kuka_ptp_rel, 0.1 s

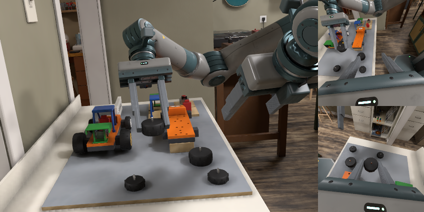R joints 59 23 -39 83 -96 87 -41, 707 -51 103, 5 69 -72, 100 -8 -1, 52. L joints 49 36 -31 116 -85 86 -27, 538 80 154, -1 -77 -64, -100 1 0, 82. Torso joints 618. Camera 813 598 343, -18 -94 -29, -98 21 -7

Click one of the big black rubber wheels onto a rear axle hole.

R: PTP_REL {A1 -0.11, A2 -1.06, A3 -0.26, A4 -1.56, A5 0.04, A6 0.13, A7 -2.13}
R: GRIP(42.1)
L: PTP_REL {A1 0.03, A2 -0.02, A3 -0.02, A4 0.03, A5 -0.02, A6 0.01, A7 0.05}
